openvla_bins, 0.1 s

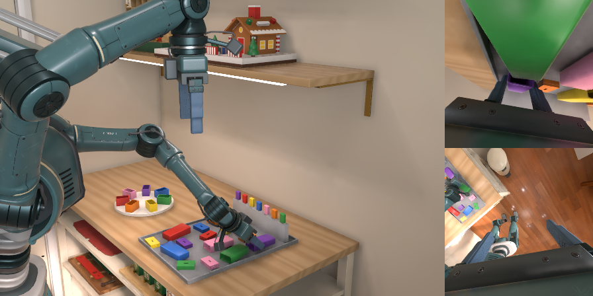R -59 -54 876, 1 96 28, 24 27 -93, 110. L 104 300 1491, 58 58 58, -56 -23 79, 45. Base. Camera 737, -1 -96 -28

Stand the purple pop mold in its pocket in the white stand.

128 128 128 128 128 128 255 122 119 132 128 128 128 95 128 128 128
